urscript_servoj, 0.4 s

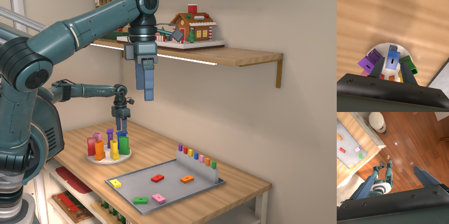R joints -16 144 43 78 -39 110 -153, 388 -283 540, 0 0 -100, 0 -100 0, 110. L joints 80 76 -88 59 -88 82 9, 419 635 123, 0 -1 -100, 45 -89 1, 44. Torso joints 471. Base. Camera 245 -1128 737, 23 93 -28, 97 -24 -1
servoj([-0.2806, 2.5210, 0.7581, 1.3640, -0.6867, 1.9174, -2.6690]) # right
rq_move(0) # right
servoj([1.3949, 1.3328, -1.5282, 1.0236, -1.5339, 1.4399, 0.1499]) # left
rq_move(153) # left
set_torso([0.471])
set_base([0.000, 0.000, 0.0000])

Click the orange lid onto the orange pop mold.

servoj([1.4214, 1.2785, -1.4957, 1.2515, -1.6042, 1.4496, 0.4277]) # left
set_base([0.000, 0.000, -0.0001])
